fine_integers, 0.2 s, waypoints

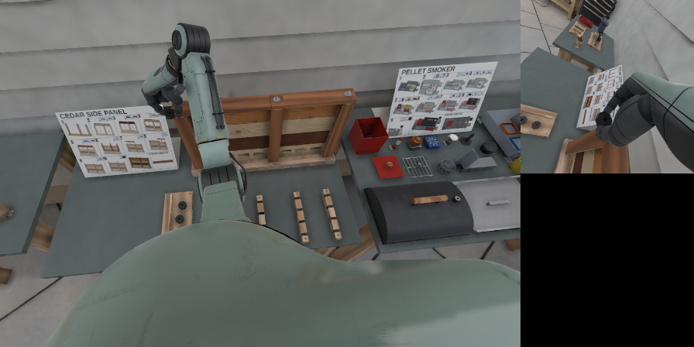R 715 7 1109, 0 0 -100, 57 82 0, 15, tips 20 32 148, 21 79 150, 8 54 76, -13 52 68. Base. Head -24 60. Camera 91 -27 1688, 46 -20 -87, -40 -92 0
71513,742,110906,9351,29973,-13,1541,1968,3187,14850,2065,7886,15021,846,5389,7626,-1345,5209,6775,0,0,0,-4135,10454

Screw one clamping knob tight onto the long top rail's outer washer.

74329,-1102,114211,7691,30437,-7,0,2039,4550,14540,2247,6576,14697,846,5335,7649,-1343,5133,6805,-1,0,-3,-4129,10453
